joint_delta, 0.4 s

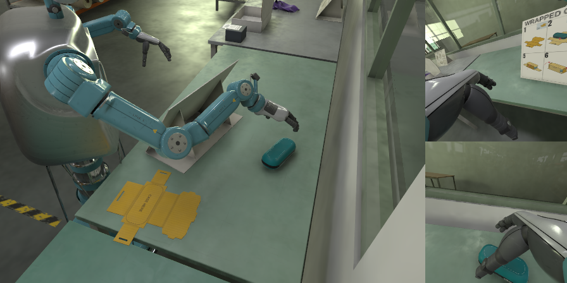R joints 49 24 -30 78 2 -71 94, 692 -299 144, 51 25 -82, 49 -87 4, 96, tips 15 -9 124, 21 102 125, 4 102 125. L joints -7 59 12 136 59 -64 38, 398 282 172, 4 -34 -94, -100 6 -6, 96, tips 15 12 123, 21 -106 124, 4 -106 125. Torso joints 320. Base. Camera 112 -982 799, 31 69 -66, 91 -41 1

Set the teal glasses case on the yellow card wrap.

R544599342487601493621499m500500500 B500500500
